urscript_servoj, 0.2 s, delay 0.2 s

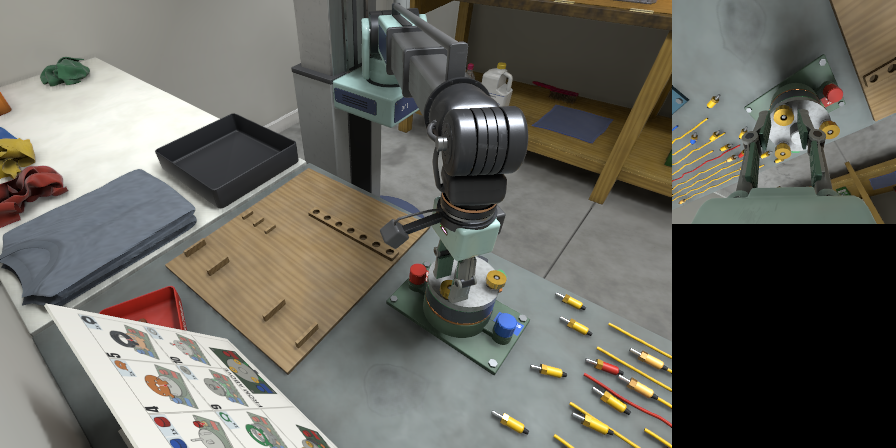R joints 47 100 197 197 0 -100 -106, 619 -621 131, 0 0 -100, -85 52 0, 35. Torso joints 546. Camera 762 -977 581, -53 51 -68, 73 68 -6
servoj([0.8284, 1.7380, 0.197, 0.197, -0.0023, -1.7415, -1.8524])
rq_move(163)
set_torso([0.546])

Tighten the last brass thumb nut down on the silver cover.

servoj([0.8278, 1.7321, 0.197, 0.197, -0.0049, -1.7342, -2.8563])
